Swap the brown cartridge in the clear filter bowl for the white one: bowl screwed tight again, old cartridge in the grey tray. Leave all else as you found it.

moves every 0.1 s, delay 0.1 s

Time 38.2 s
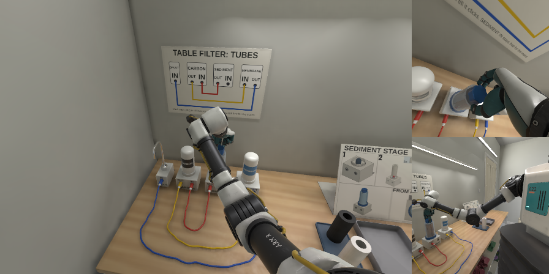C534 R514626415499600501548500588051t515514625i524580626m506580625r490541566l478540559e526610321 E464533

R499497498499547499500
R499498498500542499500
R500497498500535499500
R500497498500527499500
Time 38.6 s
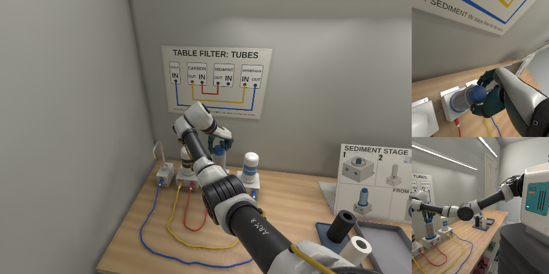C534 R514626415499600501591500542051t515514625i524580626m506580625r490541566l479539560e511597326 E464533

R500497498500522499500
R499498497500514500500
hold
R500498497500501500500
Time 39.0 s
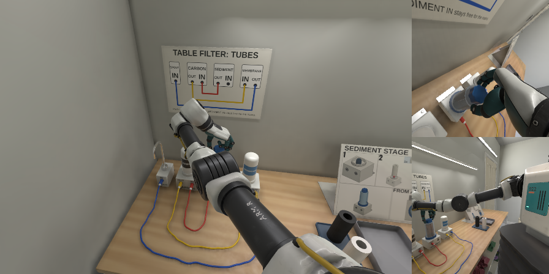C534 R514626415500600501598500518051t515514625i524580626m506580625r490541566l479539560e506582331 E464533

hold
hold
hold
Rt500511500i500489500m501489500
Rt500505500i499497500m500498500r500500499
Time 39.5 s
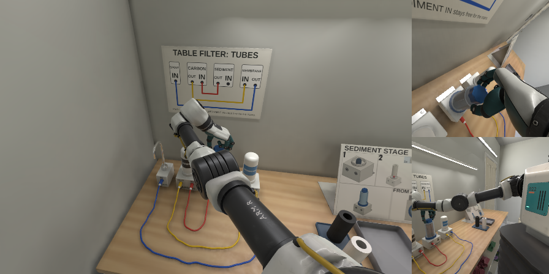C534 R514626415500600500599500517051t515514625i524580626m506580625r490541566l479539560e505581331 E464533

Rt501520497i499491499m500491498r500500497l500500498
R500498498500498500500t503532489i498485496m499485494
R500498498500491500500t505542483i498479494m499479492r500500497l501500497
R501497498500484500500t504539484i498479494r500500497
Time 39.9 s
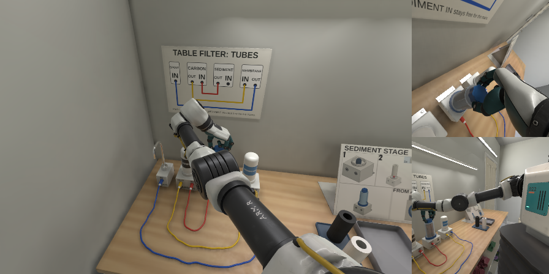C534 R514626415500600500598500518037t515522624i523574625m506575625r490541564l479539558e505581331 E464533

R501497498500478500500t504541483i498476493m500477492r500500497l501501497
R501497498500470500500r500500497
R501497498500464500500r500500497l500500498
R500498498500457500500t504540483m500479493l500500498
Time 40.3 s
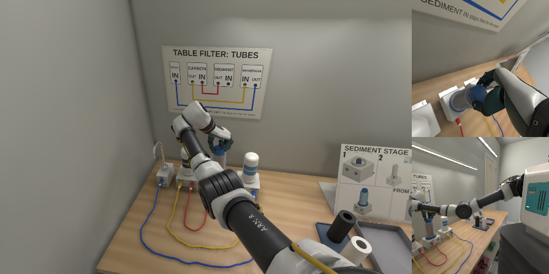C534 R514626415500600500589500545036t515523624i524573625m505573625r490540561l479540555e511596327 E464533

R500498499500450500500t504539484i497479494m500481493r500501497l500500498
R500498499500445500500t503537486i497480495m500481494l500501498
R500498499500441501500t503535487m501482494
R500498499500440501500i498481495r499501498l500501499
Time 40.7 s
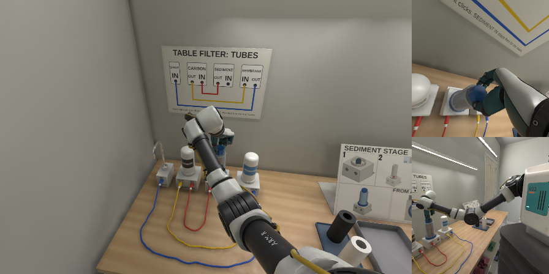C534 R514625415501600500534500594036t515522624i523573625m505573625r490541558l479540552e529611321 E464533

R500498499500440501500t503534488m501483494l500501499
R499498498500442501500t502533488i498482495
R499498498500444501500m500484495r500501499l500501499
R499498498500447501500t502532489
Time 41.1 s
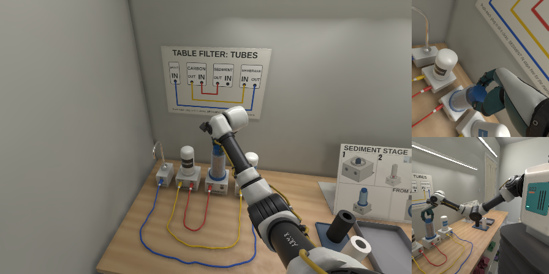C534 R514625415501600500464500593036t515522624i524573625m506573625r490542556l478541551e542609322 E464533

R499498498499451501500t503533488m500483494
R499498499499454501500
R499498498500461501500t503534487
R499497498500471501500
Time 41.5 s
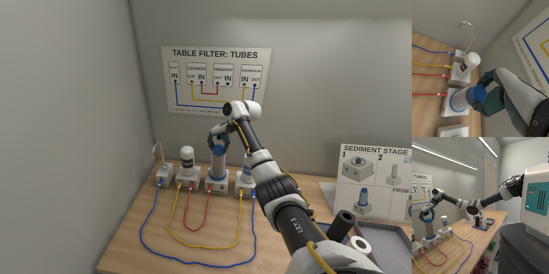C534 R514625416501600500413501549036t514522624i524573625m506573625r490543556l478542551e543597329 E464533

R499497498500477500500t503536486i498482495m499483494
R499497498500482500500t504538486i498481495m499482494
R499497497501489500500i498480495
Rt504539485m500482494
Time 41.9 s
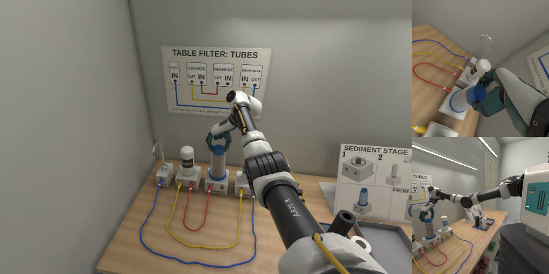C534 R514625416500600499401500516036t515522624i524572625m506573625r490543556l478542551e535582336 E464533

Rt504538485
Rt504537486i498481495m500483494
Rt503534489i498483496m500484495
Rt501517496i499492498m500492498
Rt500499500i499500500m500501500
R499498497500504500500t500498500i500503500m500502500
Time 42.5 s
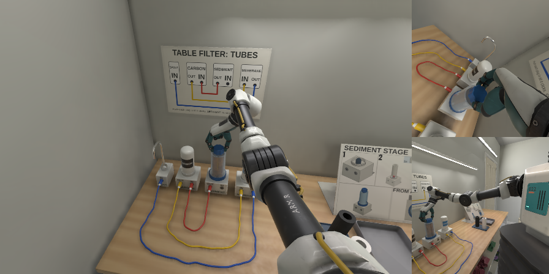C534 R514625415500600500401500513036t515521624i524572625m506573625r490543556l478542551e535581336 E464533

R500498497500509500500t500497500i500505500m500505500
R501498498500516499500t500493500i500509500m500509500r500499502l500499502
R500498497500524499500t501493500i500505500m500506500r500499503l500499503
R500498497500531500500t501496500m501502500r500498507l501498506
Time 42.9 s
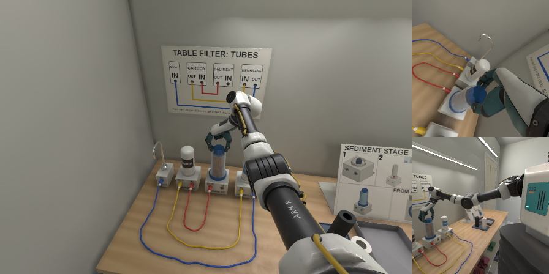C534 R514625416500600500403500524046t514516624i524577625m506577625r490542556l478542551e538587334 E464533

R500499497500539500500t501500500r500499506l500499503
R500498498500545500500t500502500r500499504
R499499498501551500500r500500502l500500502
R499498498501553500500r500500502
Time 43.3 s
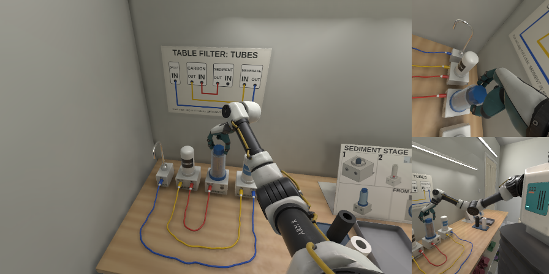C534 R514625415501600499427501568052t515513624i524580625m506580625r490540563l478540556e546602326 E464533

R498499498500556500500r500500502
R499498499500556500500r500500502l500500502
R499498499500556500500
R500498499500555499500r500500501
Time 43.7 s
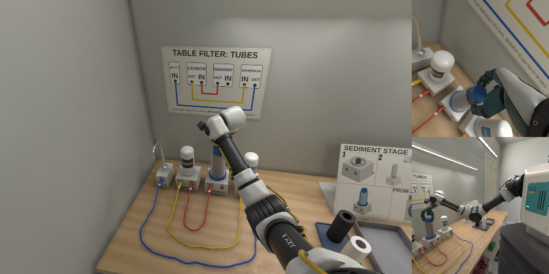C534 R514625415500600500492500600051t515513624i524580625m507580625r490540565l478540558e537611321 E464533

R499499498500556499500l501499501
R499498498499555499500
R499498498499550499500
R500497498499546499500
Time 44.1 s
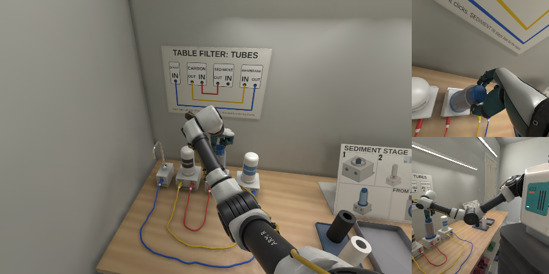C534 R514625416499600500570501572051t515514624i524580625m507580625r490540566l479539559e515603325 E464533

R500498498500539499500
R500497498500531499500
R499498498500524499500
R500497497500518500500
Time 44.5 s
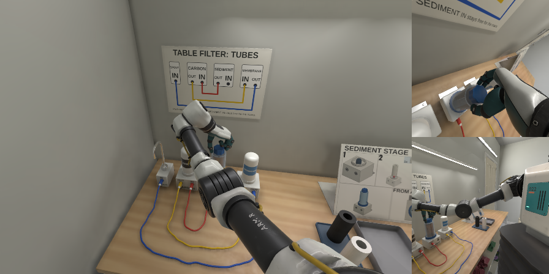C534 R515625416500600500594500534051t515514624i524580625m507580625r490540566l479539560e508591328 E464533

R500497497500510500500
R500498497
hold
hold
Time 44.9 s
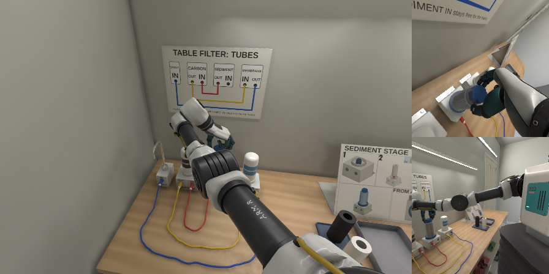C534 R514625415500600500599500517051t515514624i524580625m507580625r490540566l479539560e505581331 E464533

Rt500511500i500489500m500489500
Rt500505500i500497500m500498500
Rt501519497i499491499m499491498r500500498l500500498
R500498498500498500500t500504499i499496499m500497499r499500500l501500500
R500498498500491500500t502520495i499487497m500488497r500500498l500500499
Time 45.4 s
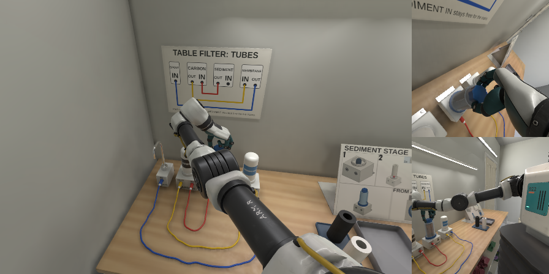C534 R514625415500600500598500517040t515520624i524575625m506575625r490540566l479539559e505581331 E464533

R501498497500484500500t503534488i498479495m500481494r500500497l500500498
R500498497500478500500t504542483i498476493m499478492l501500497
R500497498500471500500r500500497
R500497498500464500500t503542483m499478492r500500497l501501498
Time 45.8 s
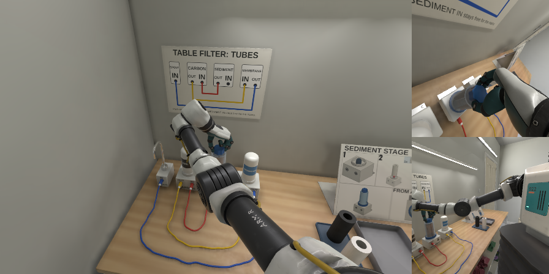C534 R514625415500600500594500535036t516522624i524572625m506572625r490540563l479539557e508591328 E464533

R500498498500457500500l500500498
R500498498500450500500r500500497l500500498
R500498498500444501500t503539484i497479494m500480492r500501497l500500498
R500498498500442501500t502537486i497480495m500481493l500501498
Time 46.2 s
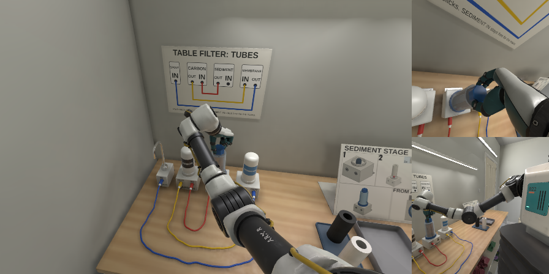C534 R514625415500600499559500580035t516522624i525572625m506572625r490540560l479539554e519606323 E464533

R500498498500441501500t502535487i497481495m500482493r500501498l500501498
R500498498500441500500t501534488m499482494r500501498
R500498498500441501500t501533488i497482495m499483494l500501499
R500498498500444501500t501532489r499501499l500501499
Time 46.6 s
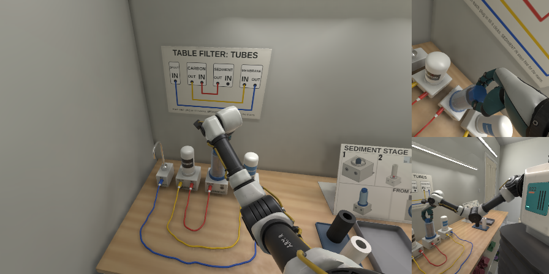C534 R514625415501600500483500599036t516522624i525572625m507573625r490541557l479540552e538610322 E464533

R500498499500447501500t501531490i497483496r499501499
R500498499499452501500
R500498499499455501500
R500498499500462501500
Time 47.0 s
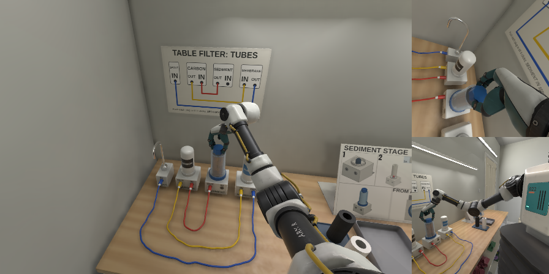C534 R514625415501600500422501562036t515521624i524572625m506572625r490542556l478541551e545601327 E464533

R499498499500470501500
R500498499500477500500t501533489r500501500
R500498498500481500500t501534488i498482495
R499498498500489500500
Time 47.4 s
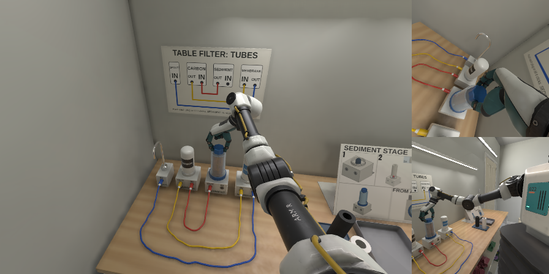C534 R514625416500600500403500522036t516521624i524572625m506572625r490542556l478541551e538587335 E464533

hold
Rt500535487m500483494
R499498498500500500500
hold
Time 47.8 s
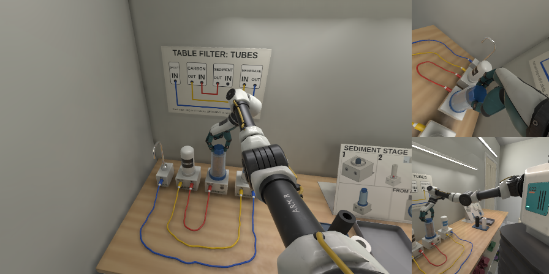C534 R514625416500600500401500512036t516521624i524572625m506572625r490543556l478541551e535580337 E464533

hold
R499498497500500500500
hold
hold
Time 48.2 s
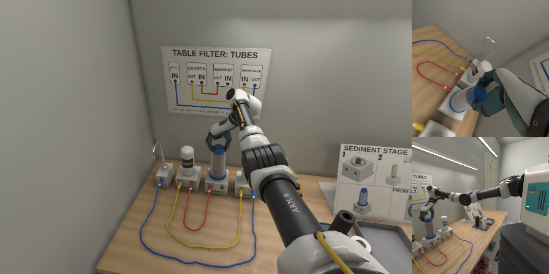C534 R514625416500600500401500512036t516521624i524572625m507572625r490543556l478541551e534580337 E464533

hold
hold
R499498498t500521495i499490498m500490497
R499498498500502500500t500502500i500499500m500499500
R500498498500507500500t500498500i500502500m500502500
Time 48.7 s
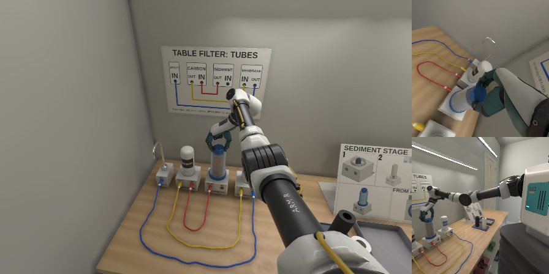C534 R514625416500600500401500512036t516521624i525572625m507572625r490543556l478541551e534580337 E464533

R500498498500512500500t500497500i500504500m500504500
R501498498500520500500t500493500i499509500m500508500r500499502l500499501
R500498498500527500500t500493500i499509500m500508500r500497503l500499503
R500499497500535500500t500496500i499504500m500504500r500498506
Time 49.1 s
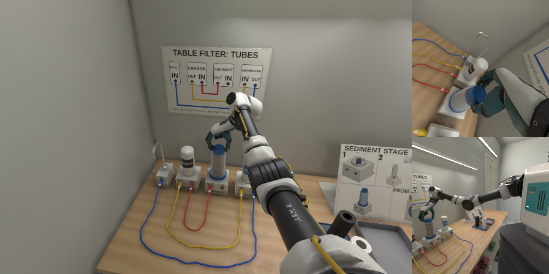C534 R514625416500600500405500531048t515515624i524578625m507578625r490542557l478541552e539589333 E464533

R499498497500542500500r500499504l501499505
R499498497500548500500t500501500i500498500r500500503
R499498498500552500500r500500502l500500503
R498499498500554500500t500501500r500500502l500500502
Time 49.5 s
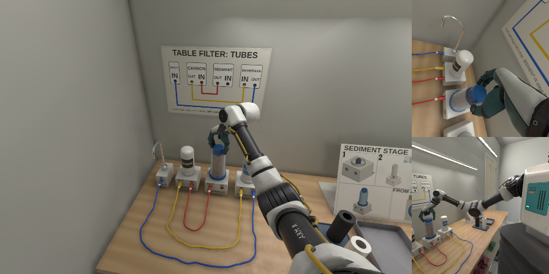C534 R514625415500600500446500584052t515513624i524580625m507580625r490540562l478540557e545606324 E464533

R499499499500556500500r500500502
R499498499500555500500r500500502l501500501
R499498499500556499500r500500502l501500501
R499498498500556499500r500500502
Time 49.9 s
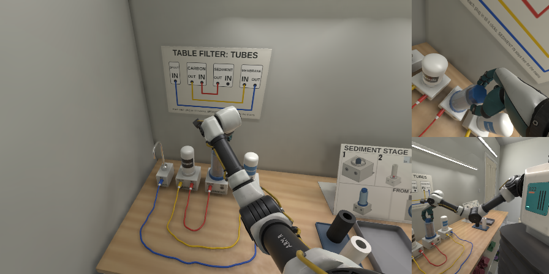C534 R514625416499600500509500600052t515513624i524580625m507580625r490540564l478540558e535611321 E464533

R499498498500555499500
R499498498499553499500l500499501
R499498498499548499500
R500498498499544499500
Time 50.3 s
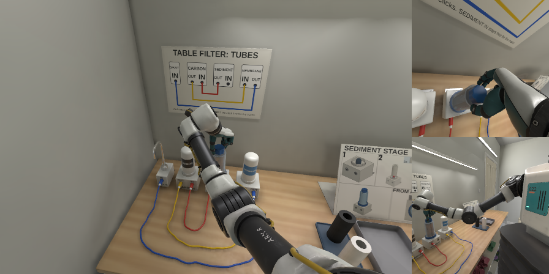C534 R514625416499600500579501561052t515513624i524580625m507580625r490540566l479539560e514601325 E464533

R500498498500536499500
R499497498500528499500
R500497497500522499500
R500497497500515500500
